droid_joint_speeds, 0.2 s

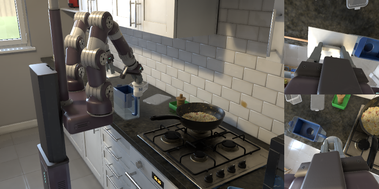R joints -31 -9 20 127 -11 6 12, 384 3 307, 51 29 -81, 50 -87 1, 21. L joints 39 15 16 103 14 36 -49, 403 427 257, 24 1 -97, 2 -100 -1, 59. Torso joints 849. Base. Camera -421 -1369 803, 49 80 -35, 85 -52 0

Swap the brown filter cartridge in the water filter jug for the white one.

[-0.58, 0.26, -0.05, -0.24, 0.22, 0.02, -0.24, 1.00, 0.00, 0.00, 0.00, 0.00, 0.00, 0.00, 0.00, 0.48, 0.000, 0.000, 0.000, 0.00]
